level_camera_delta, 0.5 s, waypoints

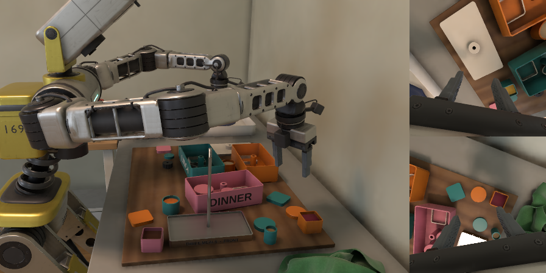R 226 365 811, 16 98 14, 67 0 -74, 71. L 58 386 1294, 0 100 0, -53 0 -84, 56. Base. Camera 1310, 1 34 94, 100 -2 0

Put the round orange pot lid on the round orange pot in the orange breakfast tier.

R525521518504457497500 L500500500 B500500500
